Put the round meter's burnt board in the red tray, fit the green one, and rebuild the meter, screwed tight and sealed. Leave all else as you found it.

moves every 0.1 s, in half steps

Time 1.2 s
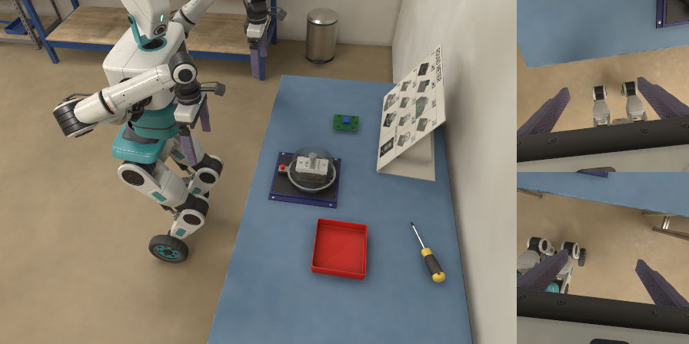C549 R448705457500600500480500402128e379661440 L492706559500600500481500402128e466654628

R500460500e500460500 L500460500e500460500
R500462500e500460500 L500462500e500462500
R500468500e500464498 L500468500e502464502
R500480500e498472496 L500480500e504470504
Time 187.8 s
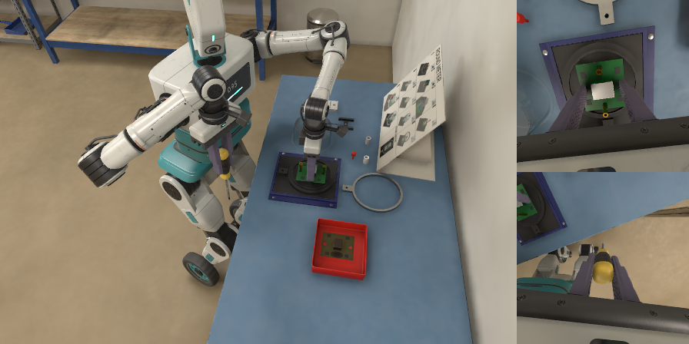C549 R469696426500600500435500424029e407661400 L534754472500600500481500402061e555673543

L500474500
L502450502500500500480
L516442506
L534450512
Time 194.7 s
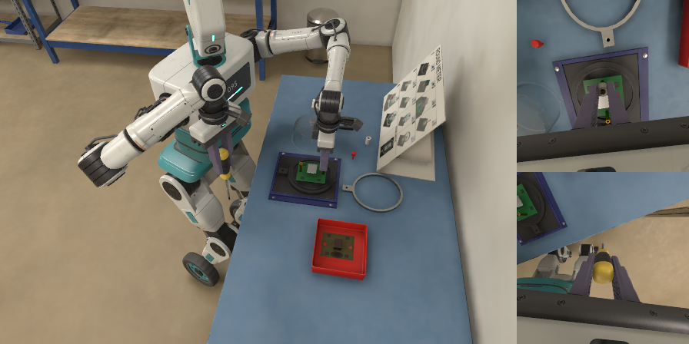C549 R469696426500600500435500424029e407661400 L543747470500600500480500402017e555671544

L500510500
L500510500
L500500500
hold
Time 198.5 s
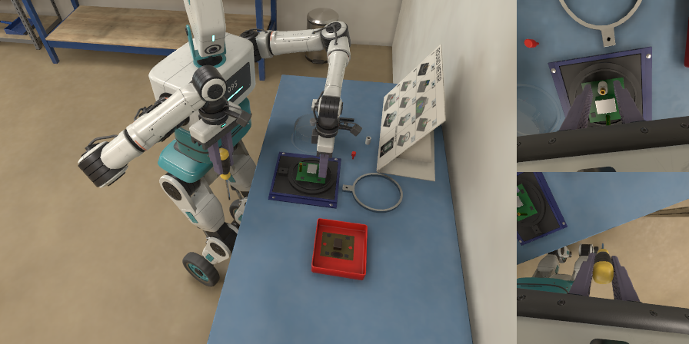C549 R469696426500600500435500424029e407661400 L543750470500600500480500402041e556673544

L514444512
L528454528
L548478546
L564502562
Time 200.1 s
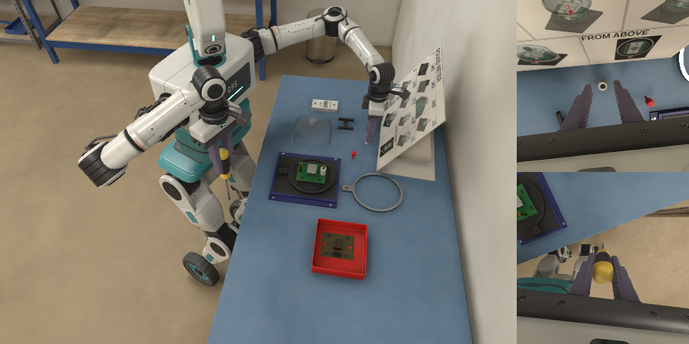C549 R469696426500600500435500424029e407661400 L590756515500600500480500402041e560680584

hold
hold
hold
L498514500
L498528500
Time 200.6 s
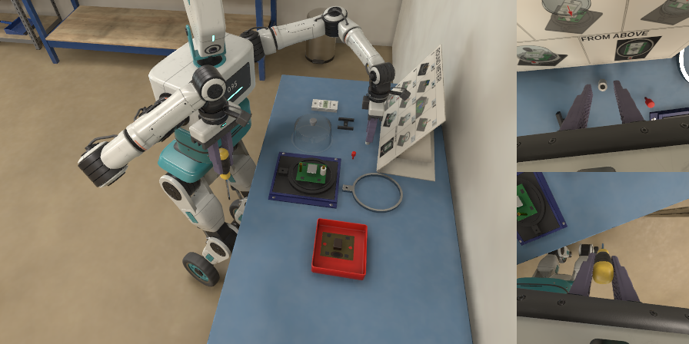C549 R469696426500600500435500424029e407661400 L590757515500600500480500402041e560681583

L500532500
L500526500
L500516500
hold
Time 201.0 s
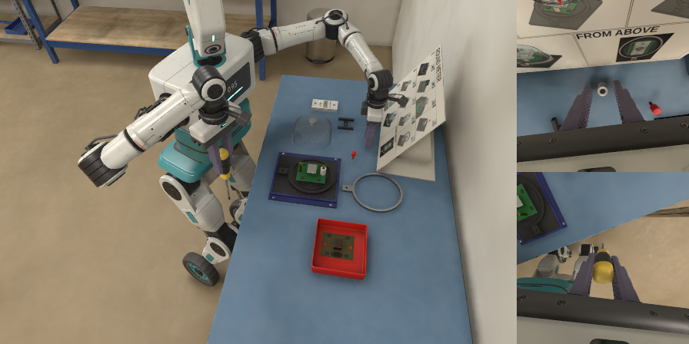C549 R469696426500600500435500424029e407661400 L590763515500600500480500402041e561683583

hold
L500498500500500500460
hold
hold
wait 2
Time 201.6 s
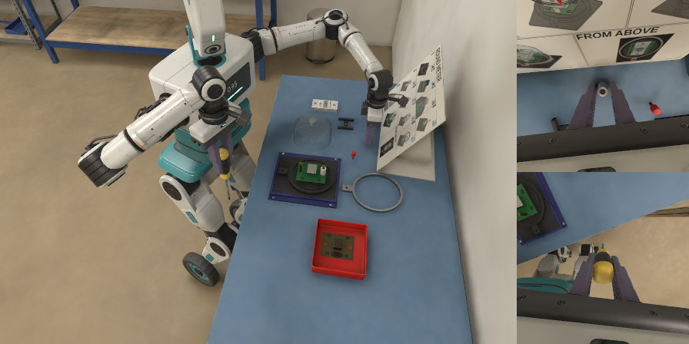C549 R469696426500600500435500424029e407661400 L590763515500600500480500402018e561683583

hold
hold
hold
L496478498
L490456494
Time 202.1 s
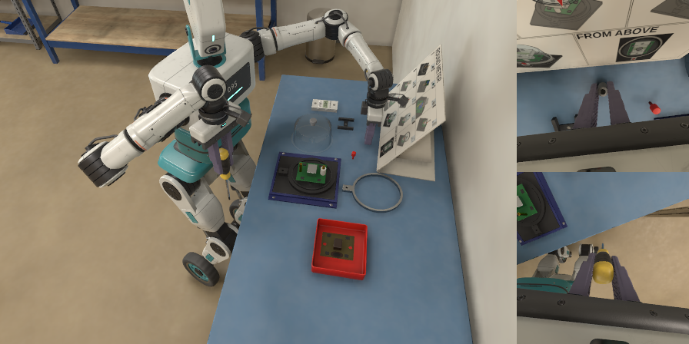C549 R469696426500600500435500424029e407661400 L589761514500600500480500402017e561682583

L466456478
L442466462e498474484
L426474454
L418476450
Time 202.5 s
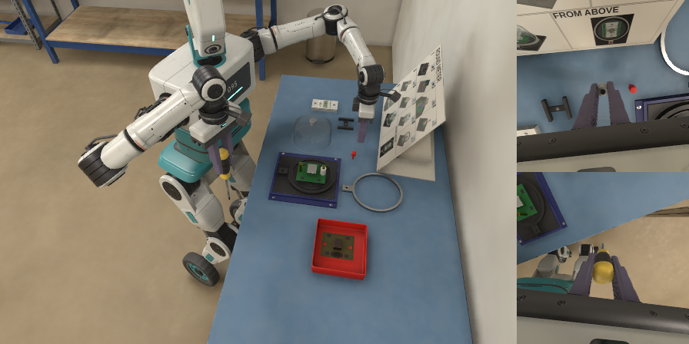C549 R469696426500600500435500424029e407661400 L578753507501600500480500402017e560677580

L416478448
L418478448
L418478448
L418478448e494476448
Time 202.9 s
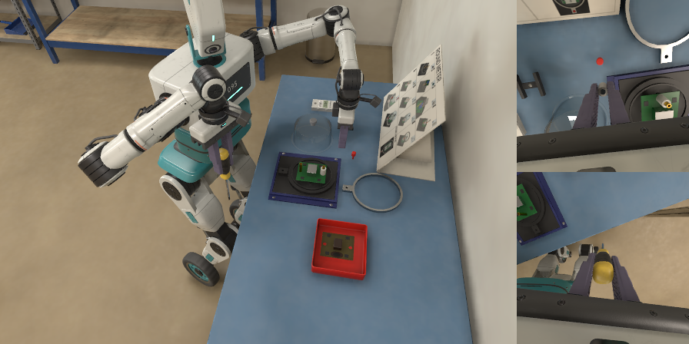C549 R469696426500600500435500424029e407661400 L560748496501600500480500402017e560673571

L418476448e490472442
L418476448
L418478448
L418480448
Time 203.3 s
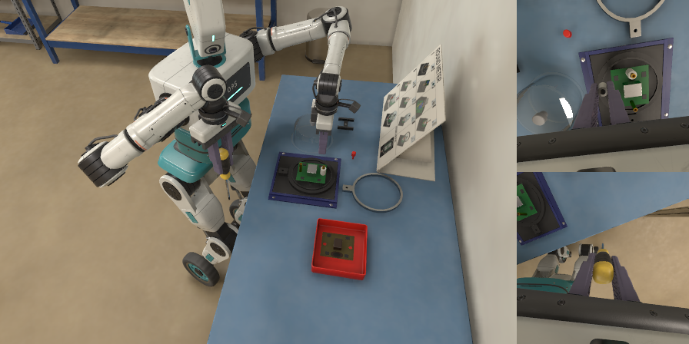C549 R469696426500600500435500424029e407661400 L541742485501600500480500402017e557668557

L420484450
L426492454
L448506468e484492458
L472516482
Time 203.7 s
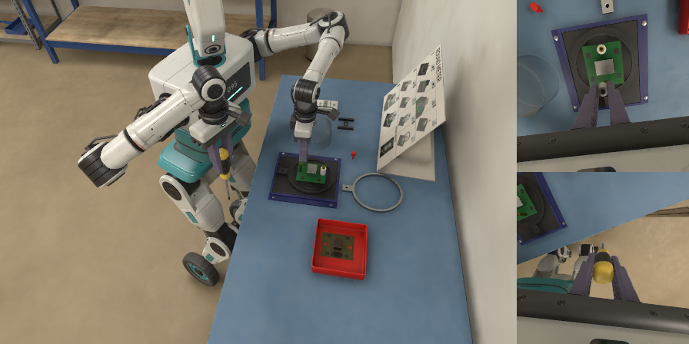C549 R469696426500600500435500424029e407661400 L526741475501600500480501402017e553665544

L490512494
L498506500
hold
hold
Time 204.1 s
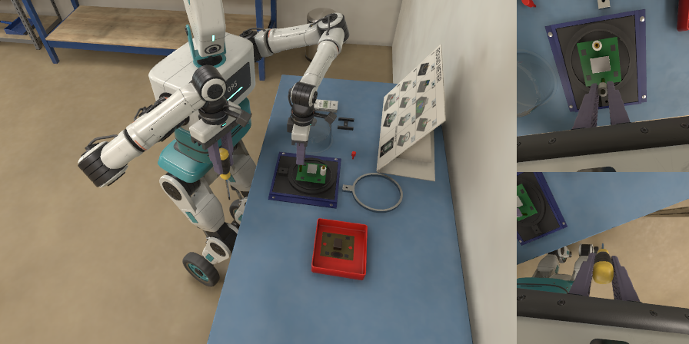C549 R469696426500600500435500424029e407661400 L525743474500600500480500402017e553666543

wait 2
L500502500
L500504500
L500508500
L500510500
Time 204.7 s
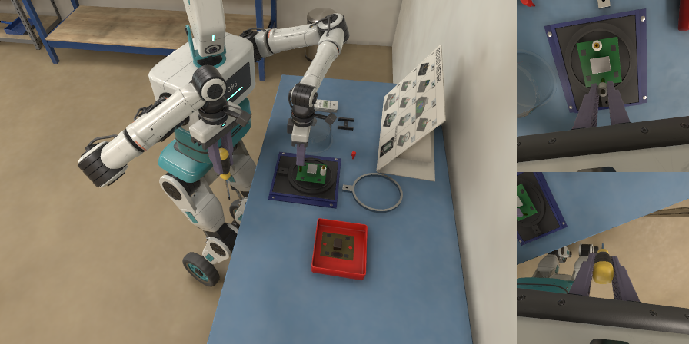C549 R469696426500600500435500424029e407661400 L525744474500600500480500402017e553666543

L500510500
L500510500
L500510500
L500510500
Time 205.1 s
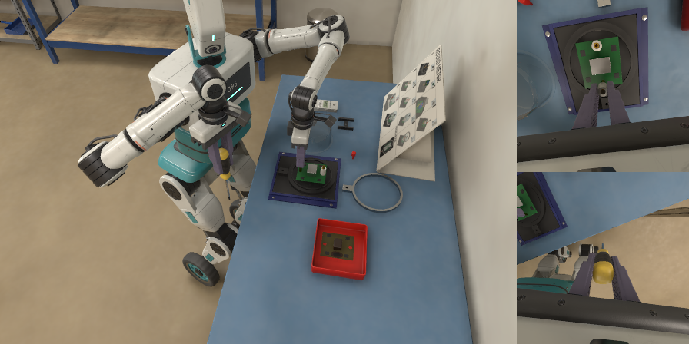C549 R469696426500600500435500424029e407661400 L525746474500600500480500402017e553667543

L500510500
L500510500
L500510500
L500512500
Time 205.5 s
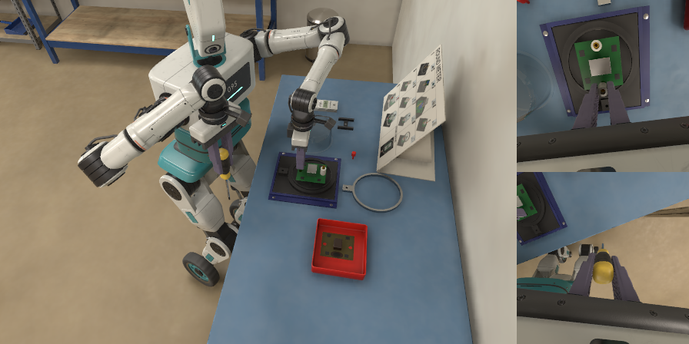C549 R469696426500600500435500424029e407661400 L525748474500600500480500402017e554668543

L500512500
L500510500
L500508500
L500510500
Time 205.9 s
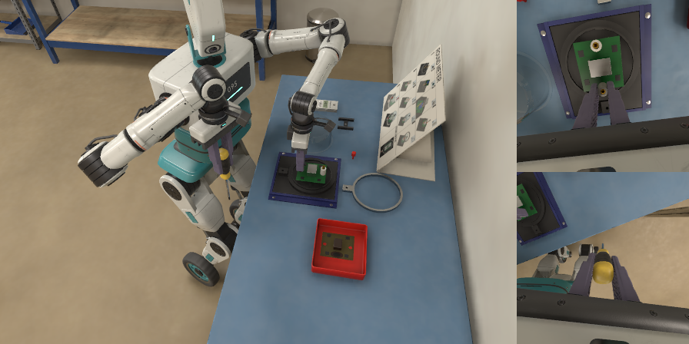C549 R469696426500600500435500424029e407661400 L525751474500600500480500402017e554670542

L500510500
L500510500
L500510500
L500508500
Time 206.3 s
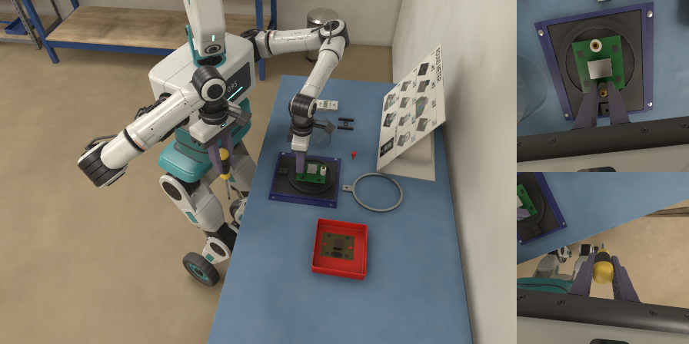C549 R469696426500600500435500424029e407661400 L525753474500600500480500402017e554671542

hold
hold
L500502500500500500524
hold
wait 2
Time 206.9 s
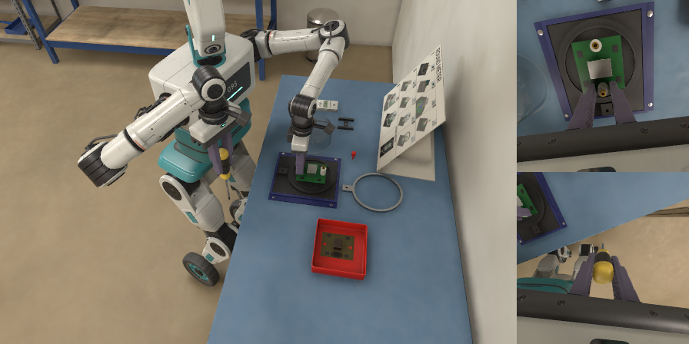C549 R469696426500600500435500424029e407661400 L525753474500600500480500402038e554671542

hold
hold
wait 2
L500472500
L502446502500500500533
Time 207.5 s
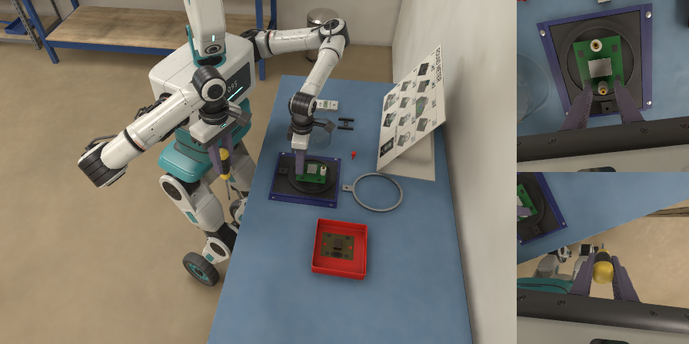C549 R469696426500600500435500424029e407661400 L525749474500600500480500402041e554670542

L504436510
L508440526
L518458556e508476560
L528476586e516486590
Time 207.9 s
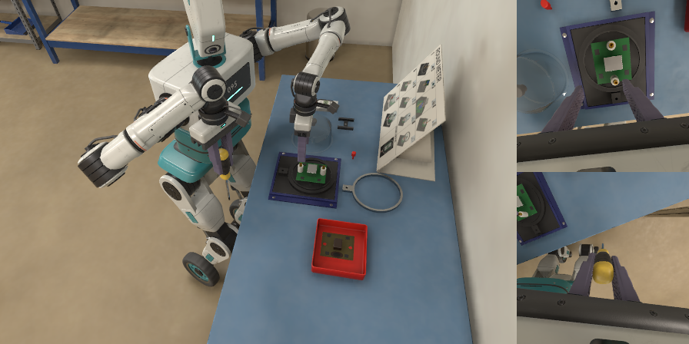C549 R469696426500600501435500424029e407661400 L528738483500600500480500402074e555664551

L532486602e518498606
L534490606e512506610
L534494606e504512612
L534496606e496520616
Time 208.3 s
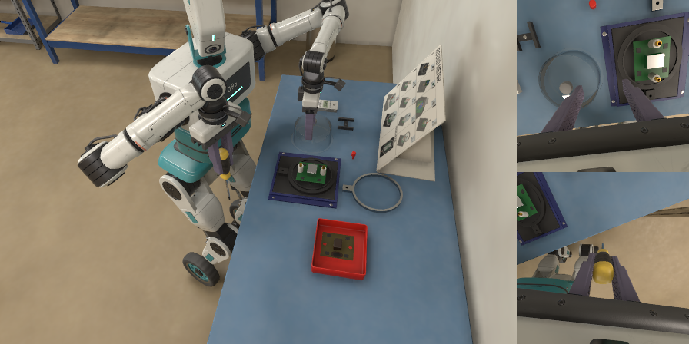C549 R469696426500600500435500424029e407661400 L535736507500600499480499402074e557665576

L534498606e488528614
L536502606e478532612
L536502606e468534610
L534504606
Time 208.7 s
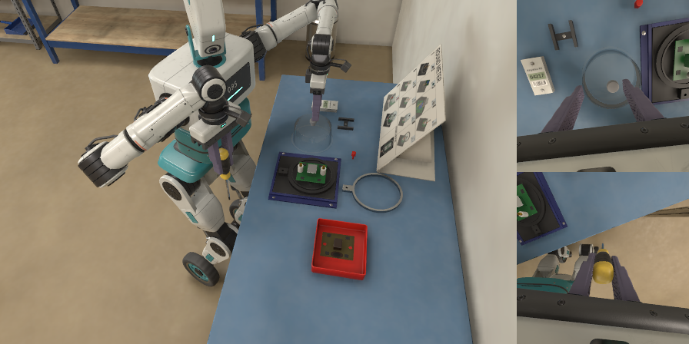C549 R469696426500600500435500424029e407661400 L543736530500600499480499402074e552672602

L534512606
L534524604
L532540598504498500500
L530554592
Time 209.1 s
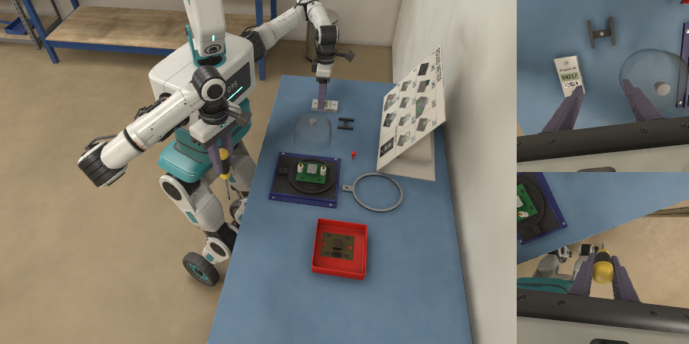C549 R469696426500600500435500424029e407661400 L550743552500600499480499402074e540686623

L528566586
L526570578
L522562562
L516546544
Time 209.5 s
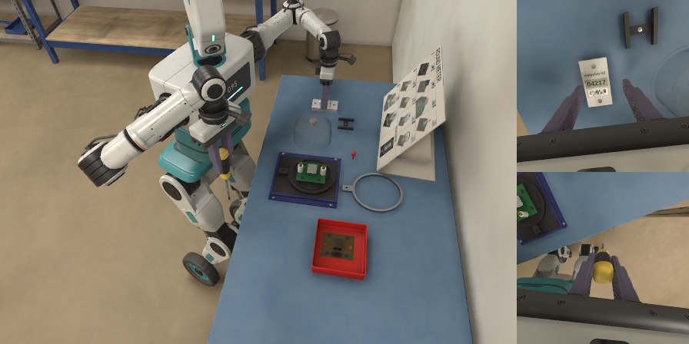C549 R469696426500600500435500424029e407661400 L555757567499600500481500402074e527696635

L508524524
hold
hold
hold
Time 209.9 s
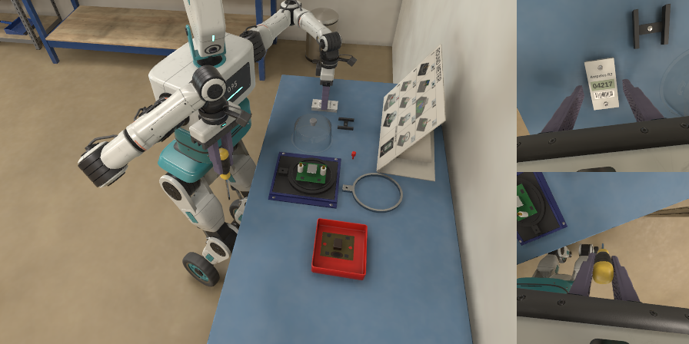C549 R469696426500600500435500424029e407661400 L556758569500600500481500402074e524697637

hold
L500512500
L498522500
L498526500
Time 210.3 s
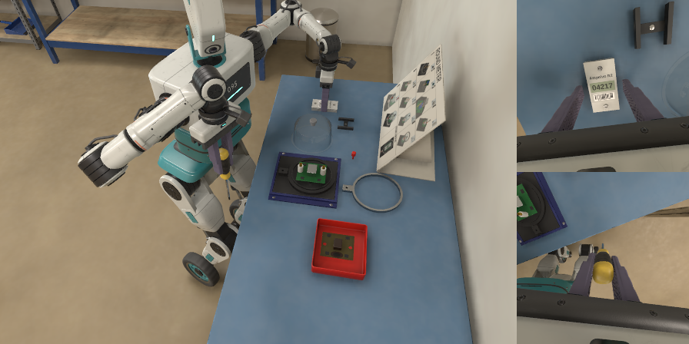C549 R469696426500600500435500424029e407661400 L556762569500600501481501402074e524697637

L500522500
L500512500
L500504500
hold
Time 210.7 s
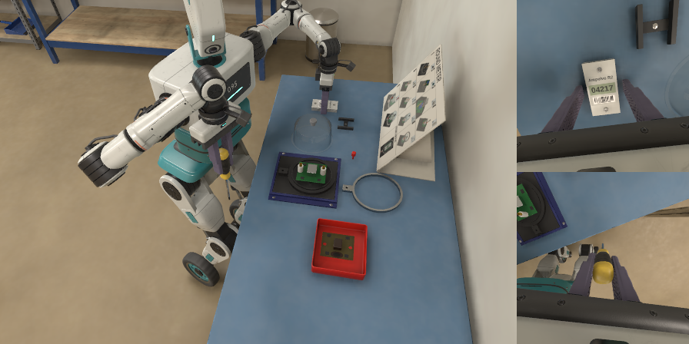C549 R469696426500600500435500424029e407661400 L556764569500600500481500402074e524697637

L500500500498500500460
L500500500500500500460
L500500500500500500460
hold
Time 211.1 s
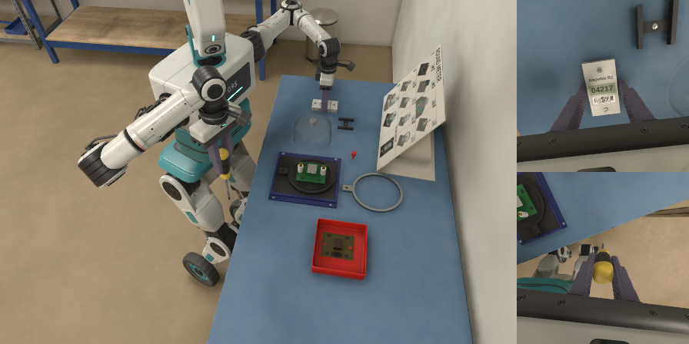C549 R469696426500600500435500424029e407661400 L556764569500600500481500402054e524697637

L500500500500500500460
L500500500500500500490
L500500500500500500490
L500500500500500500490
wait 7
L500476498
L498450490
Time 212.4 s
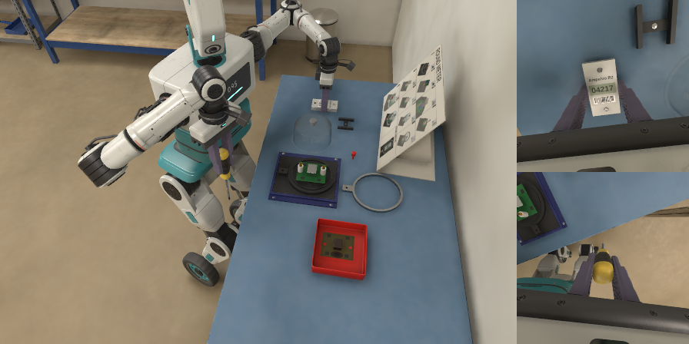C549 R469696426500600500435500424029e407661400 L556762568500600500481500402053e524697637

L492438468
L488436446
L486436430
L484436420e566448442
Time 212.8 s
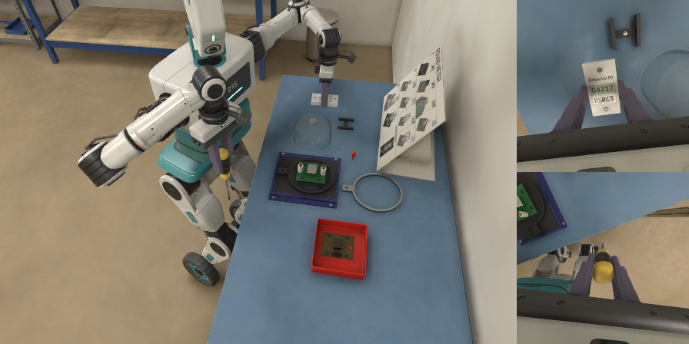C549 R469696426500600500435500424029e407661400 L553748558500600500480501402053e534691630

L480444414
L480452410
L478464404
L478476400
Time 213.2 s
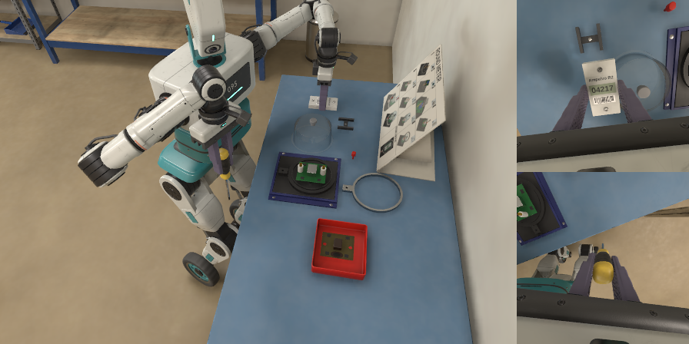C549 R469696426500600500435500424029e407661400 L549737538500600501481501402053e548678612

L478488398e540452404
L478496398e532458402
L478500398e526468398
L478504398e520476396
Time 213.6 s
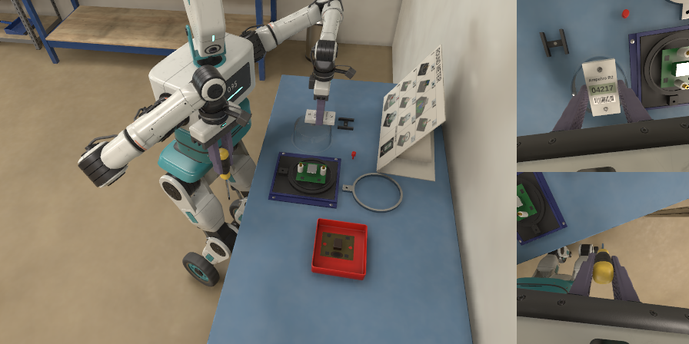C549 R469696426500600500435500424029e407661400 L543735515500600501481501402053e556668589

L478508398e514486396
L480512398e506490398
L480516398e498494398
L480518398e494500400
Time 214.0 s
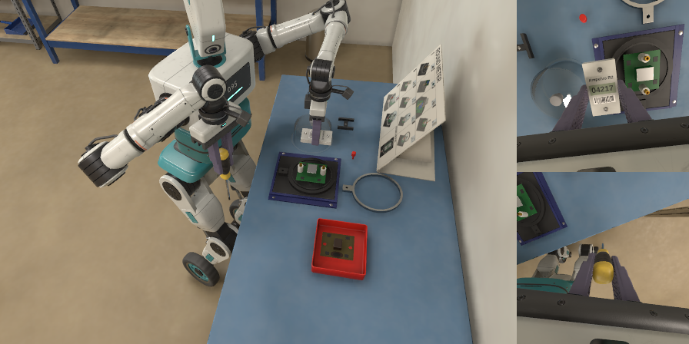C549 R469696426500600500435500424029e407661400 L538738493500600501481501402053e557665565

L480516402e488504406
L482516410e484508416
L490520436e488512442
L496524464
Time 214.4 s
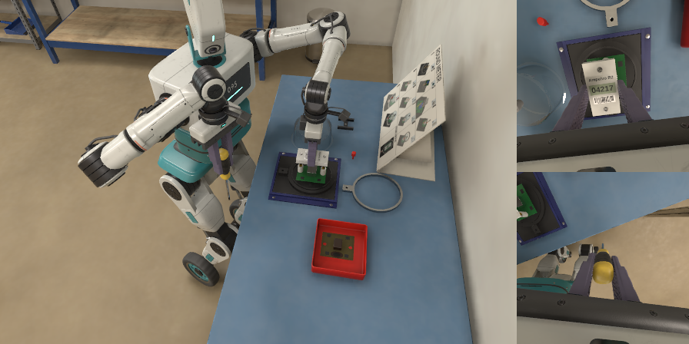C549 R469696426500600500435500424029e407661400 L534742474500600501481501402053e554667546

L500516486
hold
hold
L502500500
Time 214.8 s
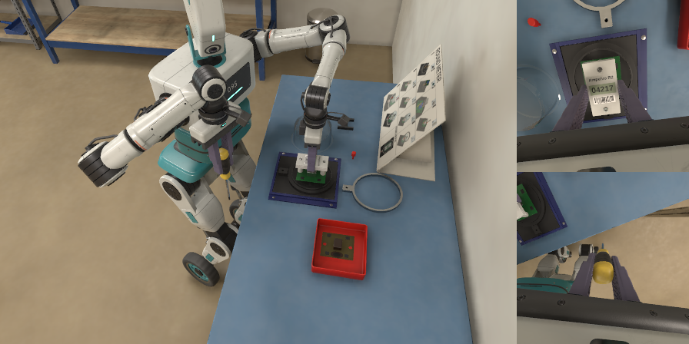C549 R469696426500600500435500424029e407661400 L534744472500600500481500402053e554668544

hold
hold
L500502500
L500504500
